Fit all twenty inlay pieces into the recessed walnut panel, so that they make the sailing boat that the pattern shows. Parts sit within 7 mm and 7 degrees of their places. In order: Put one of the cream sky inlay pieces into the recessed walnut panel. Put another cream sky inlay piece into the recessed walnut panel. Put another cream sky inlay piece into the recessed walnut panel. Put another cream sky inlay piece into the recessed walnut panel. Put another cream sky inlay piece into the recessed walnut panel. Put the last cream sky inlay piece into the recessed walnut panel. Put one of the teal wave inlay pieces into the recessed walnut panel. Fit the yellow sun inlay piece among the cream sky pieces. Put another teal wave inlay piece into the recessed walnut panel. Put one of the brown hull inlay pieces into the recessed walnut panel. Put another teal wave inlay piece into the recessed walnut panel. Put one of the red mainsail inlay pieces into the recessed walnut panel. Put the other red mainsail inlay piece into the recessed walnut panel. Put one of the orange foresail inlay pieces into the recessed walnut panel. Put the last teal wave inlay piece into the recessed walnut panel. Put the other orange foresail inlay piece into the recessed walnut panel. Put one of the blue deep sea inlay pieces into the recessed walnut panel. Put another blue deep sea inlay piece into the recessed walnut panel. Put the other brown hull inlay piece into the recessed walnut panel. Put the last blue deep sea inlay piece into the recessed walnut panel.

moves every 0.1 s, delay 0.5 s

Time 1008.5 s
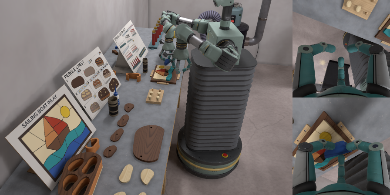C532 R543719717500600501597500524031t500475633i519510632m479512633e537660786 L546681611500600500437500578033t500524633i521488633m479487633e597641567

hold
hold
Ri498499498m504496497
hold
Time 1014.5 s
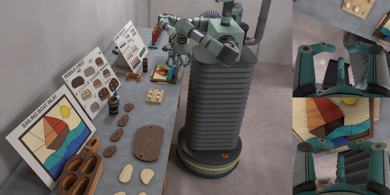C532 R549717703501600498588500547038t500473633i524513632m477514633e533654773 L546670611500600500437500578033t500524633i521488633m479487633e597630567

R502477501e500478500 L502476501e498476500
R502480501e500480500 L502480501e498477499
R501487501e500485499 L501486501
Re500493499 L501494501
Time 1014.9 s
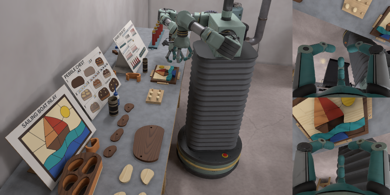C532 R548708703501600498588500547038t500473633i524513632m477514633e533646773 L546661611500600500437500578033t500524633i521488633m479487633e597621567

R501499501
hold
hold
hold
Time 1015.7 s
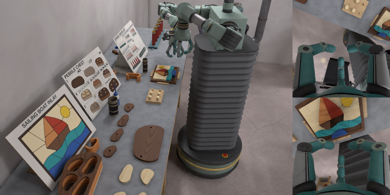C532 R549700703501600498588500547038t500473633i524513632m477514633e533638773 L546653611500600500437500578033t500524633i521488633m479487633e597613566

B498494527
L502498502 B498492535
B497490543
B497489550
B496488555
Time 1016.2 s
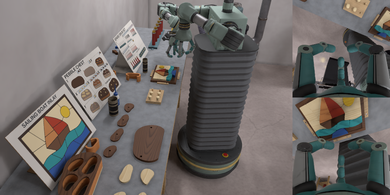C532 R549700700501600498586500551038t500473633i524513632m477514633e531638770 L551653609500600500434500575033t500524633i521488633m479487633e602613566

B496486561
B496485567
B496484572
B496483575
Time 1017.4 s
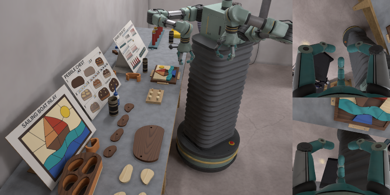C532 R565700673502600499543500590038t500473633i524513632m477514633e511638723 L617653597500600500403500526033t500524633i521488633m479487633e681613589

B495483577
B495484573
B496485569
B497485564
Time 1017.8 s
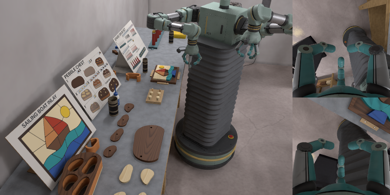C532 R574700666503600499522500597038t500473633i524513632m477514633e512638700 L642653604500600500400500504033t500524633i521488633m479487633e709613612

B497487558
B497488552
B497490545
B497491539
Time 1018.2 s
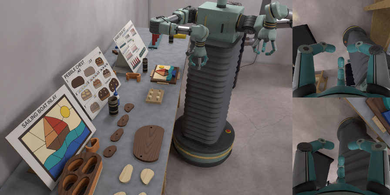C532 R586700661503600500500500600038t500473633i524513632m477514633e517638680 L665653615500600500402500482033t500524633i521488633m479487633e729613638

B498493531
B499495523
B499497515
B499498508
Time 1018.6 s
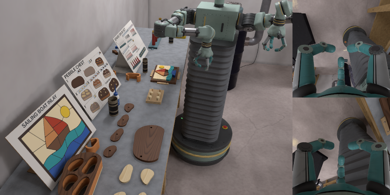C532 R594700659503600500484500599038t500473633i524513632m477514633e523638667 L680653626500600500406500466033t500524633i521488633m479487633e739613659

hold
hold
R492497503500503500500t500501500i499500500m501499500 L499507502
R482495505500507500500 L499517502
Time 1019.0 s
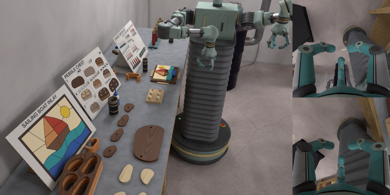C532 R598700658503600501477500597038t500473633i524513632m477514633e527638661 L687653632500600500409500459033t500524633i521488633m479487633e743613670

R465491508500515500500 L498536502
R450487511500521500500 L497549502
R438484514501526500500 L497554503
R431483516501529500500 L497549503
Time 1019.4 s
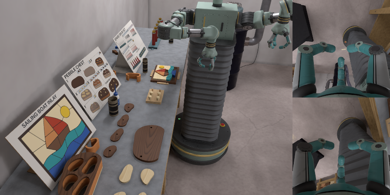C532 R597699658502600501479500598037t500473633i523513632m477513633e526638661 L687655633500600500409500459033t500524633i521488633m479487633e743613670

R429483518501530500500 L498536503
R429483519501531501500 L499524503
R430482521501531501500 L499511502
R430482522501531501500
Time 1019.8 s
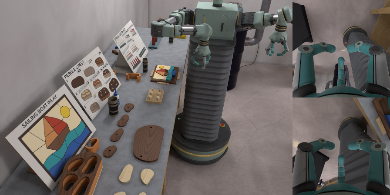C532 R582696661503600500500500600036t500474633i523513632m477513633e511636670 L686670633500600500409500459033t500524633i521488633m479487633e745621669

R431482523501531501500
R431482523501531501500
R431482525501531501500
R432482526501531501500
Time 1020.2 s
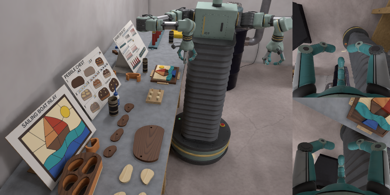C532 R554689668503600500543499590036t500474633i523513632m477513633e490634692 L686681633500600500409500459033t500524633i521488633m479487633e746626669

R433482527501531501500
R433482528501531501500
R433482529500532502500
R434483530501532502500
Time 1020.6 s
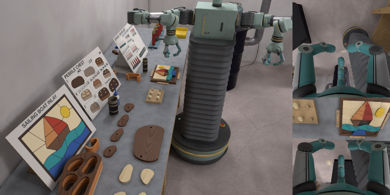C532 R532684675502600500571498571036t500474633i523513632m477513633e477633720 L685681633500600500409500459033t500524633i521488633m479487633e746626669

R435482531501531502500
R435482532501531501500
R436482534500531501500
R436482535500531501500
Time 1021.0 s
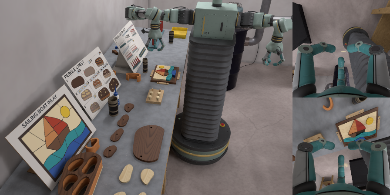C532 R507677685502600500592498538036t500474633i523513632m477513633e474635745 L685681633500600500409500459033t500524633i521488633m479487633e746626669

R437482536501531502500
R438483536501531502500e505496518 Le499500499
R438484538501532501500e505489517 Le499499499
R438486539501532501500e505485514
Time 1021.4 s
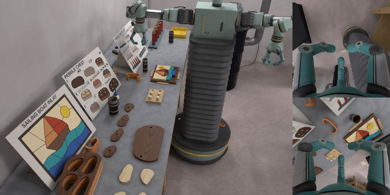C532 R483671697502600500600498500036t500474633i523513632m477513633e475639762 L685681633500600500409500459033t500524633i521488633m479487633e746626669

R439487540501531501500e505482510
R440488541501531502500e504480506 L501499501
R442489541501530502500e502480500
R445489540501529502500e501481495
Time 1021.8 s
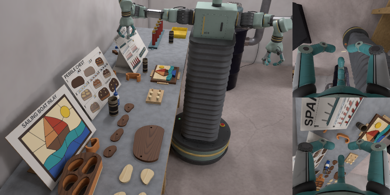C532 R461666710501600499592498461036t500474633i523513632m477513633e477639770 L685681633500600500409500459033t500524633i521488633m479487633e746626669

R453491535501525501500e499482489
R462493529500520501500e497484487
R474496520500514501500e497489488
R484497512500509501500e499493491
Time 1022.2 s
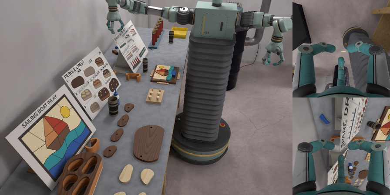C532 R436661727501600500567499426036t500474633i523513632m477513633e479632774 L685681633500600500409500459033t500524633i521488633m479487633e746626669

R493498506
hold
hold
hold
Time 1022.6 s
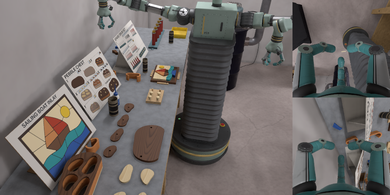C532 R424659736501600500549499413036t500474633i523513632m477513633e479626771 L685681633500600500409500459033t500524633i521488633m479487633e746626669

R501499501
hold
hold
hold
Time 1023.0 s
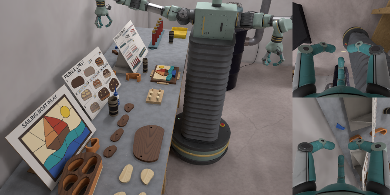C532 R421658737500600500546500411036t500474633i523513632m477513633e479625769 L685681633500600500409500459033t500524633i521488633m479487633e746626669

hold
R503498501 L502500501
R504498501 L503500501
hold
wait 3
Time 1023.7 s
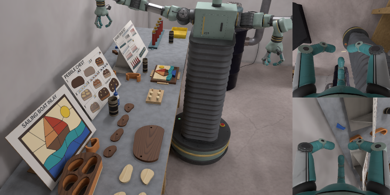C532 R421659737500600500546500411036t500474633i523513632m477513633e479625769 L685681633500600500409500459033t500524633i521488633m479487633e746626669

hold
Re501492501
Re504486503
Re505481503
Re504482501
Re505480500
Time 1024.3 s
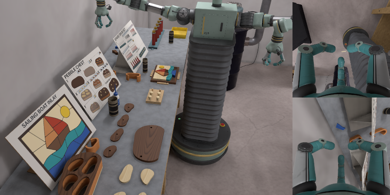C532 R422658737500600500546500411036t500474633i523513632m477513633e479625770 L686681633500600500409500459033t500524633i521488633m479487633e746626669

Re506479499
Re506478498
Re506478496
Re507477495
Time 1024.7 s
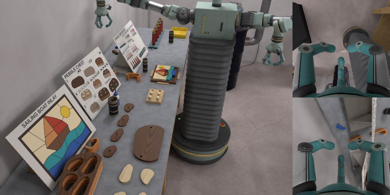C532 R422659737500600500546500411036t500474633i523513632m477513633e480619771 L686681633500600500409500459033t500524633i521488633m479487633e746626669

Re507477493
Re507477490
Re507477488
Re507478486
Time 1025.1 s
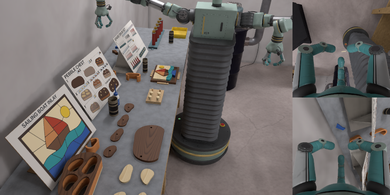C532 R422659737500600500546500411036t500474633i523513632m477513633e483611771 L686681633500600500409500459033t500524633i521488633m479487633e746626669

Re507478484
Re507479482
Re507480479
Re506482477
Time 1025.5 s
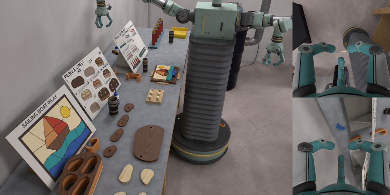C532 R422659737500600500546500411036t500474633i523513632m477513633e485603768 L686681633500600500409500459033t500524633i521488633m479487633e746626669

Re506484476
Re505486475
hold
Re502495488
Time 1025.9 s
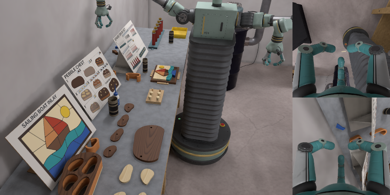C532 R422659737500600500546500411036t500474633i523513632m477513633e488595762 L686681633500600500409500459033t500524633i521488633m479487633e746626669

hold
hold
hold
hold
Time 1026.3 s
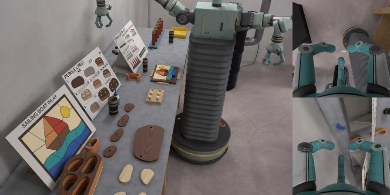C532 R422659737500600500546500411036t500474633i523513632m477513633e490590754 L686681633500600500409500459033t500524633i521488633m479487633e746626669

R500502501
R498507501
R495516502
R492523502
R490531502 L501499501
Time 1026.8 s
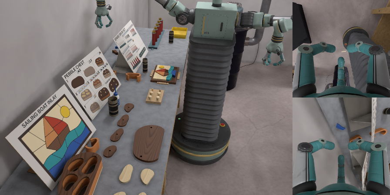C532 R422659737500600500546500411036t500474633i523513632m477513633e490590753 L686681633500600500409500459033t500524633i521488633m479487633e746626669

R490536502
R491539502
R493539502
R496540501
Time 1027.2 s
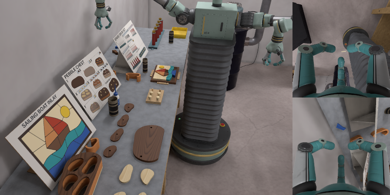C532 R420664737500600500546500411036t500474633i523513632m477513633e488593753 L686681633500600500409500459033t500524633i521488633m479487633e746626669

R498540501
R500540501
R501540501
R502540501
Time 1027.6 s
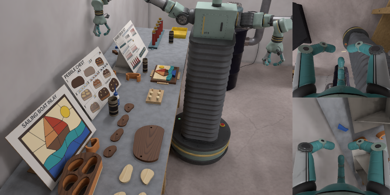C532 R416678737500600500546500411036t500474633i523513632m477513633e483602753 L686681633500600500409500459033t500524633i521488633m479487633e746626669

R501540501
R501540501
R501540501
R502540501
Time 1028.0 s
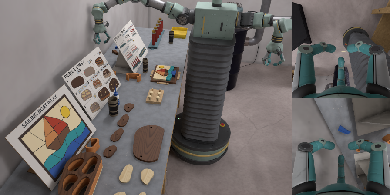C532 R416693737501600500546500411036t500474633i523513632m477513633e480610753 L686681633500600500409500459033t500524633i521488633m479487633e746626669

R502540501
R501536501
R501531501
R501522501
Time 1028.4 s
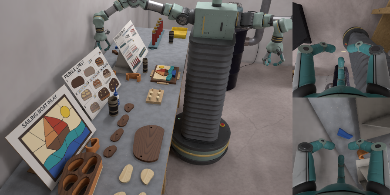C532 R415708737501600500546500411036t500474633i523513632m477513633e477619754 L686681633500600500409500459033t500524633i521488633m479487633e746626670

R501514501
hold
R502501501
hold
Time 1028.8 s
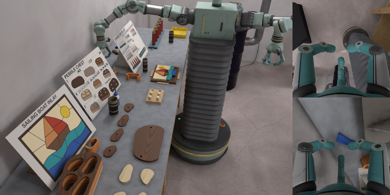C532 R416722737501600500546500411036t500474633i523513632m477513633e475629754 L686681633500600500409500459033t500524633i521488633m479487633e746626670

hold
hold
R501500501
R501503501
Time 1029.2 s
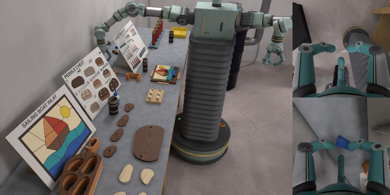C532 R415726737500600500546500411036t500474633i523513632m477513633e474633755 L686681633500600500409500459033t500524633i521488633m479487633e746626670

R502507501
R502509500
R502510500
R502510501
R501508502
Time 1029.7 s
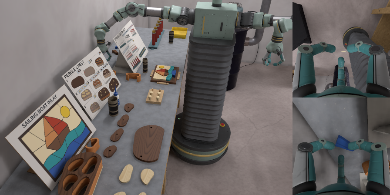C532 R415727737500600500546500411036t500474633i523513632m477513633e474633755 L686681633500600500409500459033t500524633i521488633m479487633e746626669

R501505502
hold
hold
hold
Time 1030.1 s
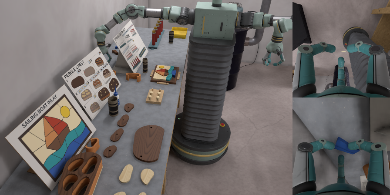C532 R416731737500600500546500411036t500474633i523513632m477513633e474638756 L686681633500600500409500459033t500524633i521488633m479487633e746626669

Rt500504500i497498500m504498500
Ri496498500
Rt500504500i496498500m505498500
Rt500503500i496498500m504498500
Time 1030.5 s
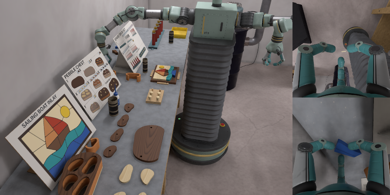C532 R415733737500600500546500411036t500474633i523513632m478513633e474640756 L686681633500600500409500459033t500524633i521488633m479487633e746626669

Rt500503500i496497500m504497500
Rt500499500i500499500m501499500
Rt500501498i497498497m504498497
Ri497499497
R502497501m503499498
R502490500
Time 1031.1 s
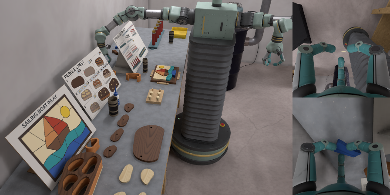C532 R415733737500600500546500411027t500478633i519511633m482510634e474640756 L686681633500600500409500459033t500524633i521488633m479487633e746626669

R502480500
R502462500501500501500
R504447501
R507432500
R512426500
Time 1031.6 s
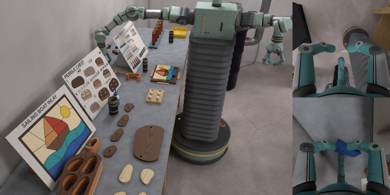C532 R416732737500600500545500411027t500478632i519511632m482510633e474639756 L686681633500600500409500459033t500524633i521488633m479487633e746626669

R515423500
R516423500
R514423499
R512424499
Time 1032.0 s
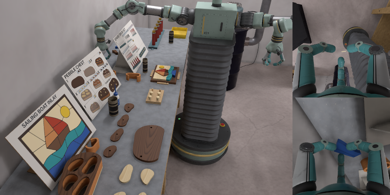C532 R416716737499600501546501411027t500478632i519511632m482510633e476623754 L686681633500600500409500459033t500524633i521488633m479487633e746626670

R510426499
R511429498
R516441497
R521454497
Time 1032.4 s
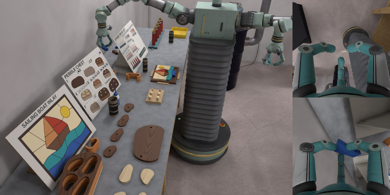C532 R421689736499600501545501411027t500478632i519511632m482510633e483601754 L686681633500600500409500459033t500524633i521488633m479487633e746626669

R520470498
R515481499
R509491499
hold
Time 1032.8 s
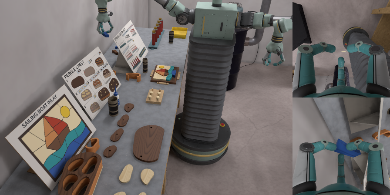C532 R425664735499600501545501411027t500478632i519511632m482510633e491588753 L686681633500600500409500459033t500524633i521488633m479487633e746626669

Rt500500501m504499498
hold
hold
Rt500501499i497499499m503499498
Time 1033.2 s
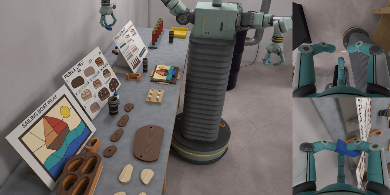C532 R431656734499600501546501411027t500478632i519511632m482510633e497581753 L686681633500600500409500459033t500524633i521488633m479487633e746626669

hold
Re498504507
Re495509518
Re493514526
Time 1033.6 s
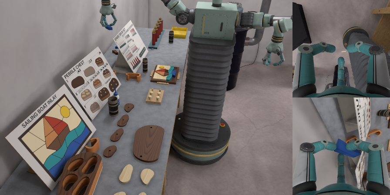C532 R431656734500600501546501411027t500478633i519510632m482510633e497581753 L686681633500600500409500459033t500524633i521488633m479487633e746626669

Re491517527
Re491519525
Re490521523
Re490523522
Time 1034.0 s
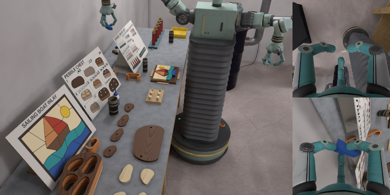C532 R431656734500600501546501411027t500478632i520511633m482510633e496582756 L686681633500600500409500459033t500524633i521488633m479487633e746626669

Re489525520
Re489526517
Re489527514
R501499501i496498498e490527512
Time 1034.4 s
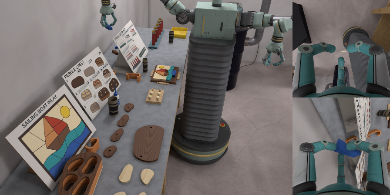C532 R431656734500600501546501411027t500478632i520511633m482510633e493588766 L686681633500600500409500459033t500524633i521488633m479487633e746626670

Re489528510
Re489527507
Re490527505
Re491523502
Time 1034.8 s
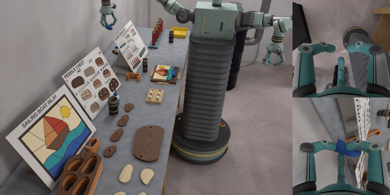C532 R431656734500600501546501411027t500478632i520511633m482510632e490598773 L686681633500600500409500459033t500524633i521488633m479487633e746626669

hold
hold
hold
hold
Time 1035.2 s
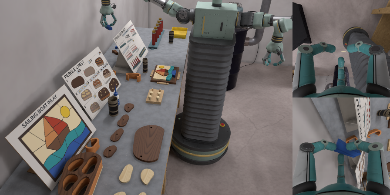C532 R431656734500600501546501411027t500478632i519510633m482509632e486607776 L686681633500600500409500459033t500524633i521488633m479487633e746626669

R507500496500497500500
R515501490499493500500
R528504479499487500500
R539506471500481500500
R549508463500476500500
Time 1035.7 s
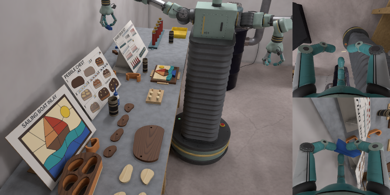C532 R431656734500600501545501411027t500478632i519510633m482509632e485611777 L686681633500600500409500459033t500524633i521488633m479487633e746626669

R554509459500473500500e495511497
R556516457500472499500e491517492
R554523458500473499500e488522487
R552531460499474499500
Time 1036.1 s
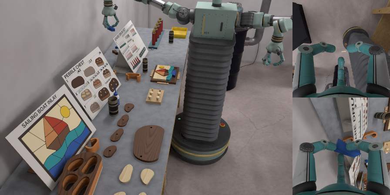C532 R438658728499600500558501418027t500478632i519510633m482509632e485612779 L686681633500600500409500459033t500524633i521488633m479487633e746626669

R550536462499475499500
R549539463499475499500
R549540463499475499500
R549540462499475499500
